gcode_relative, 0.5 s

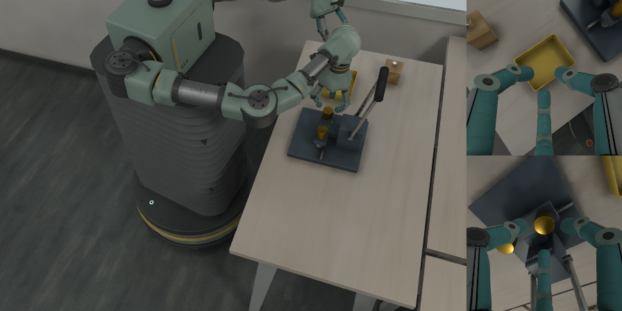R 513 114 134, -3 1 -100, 78 63 -2, 46, tips 0 -31 146, 27 15 147, -27 15 147. L 429 343 165, 56 -28 -78, -1 -94 34, 30, tips 0 23 146, 20 -12 146, -20 -12 146. Base. Camera 747 -793 1163, -32 48 -82, 87 49 -5

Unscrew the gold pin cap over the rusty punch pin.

T1 G91 G1 X-0.5 Y0.6 Z-6.9 A0.0 B0.0 C0.0 S36.2
T1 M100 (thumb) 0.0 5.8 -1.3
T1 M100 (index) -7.5 -4.8 -3.1
T1 M100 (middle) 7.6 -4.8 -3.1
T2 G91 G1 X-0.3 Y-0.6 Z0.5 A0.0 B0.0 C0.0 S30.1
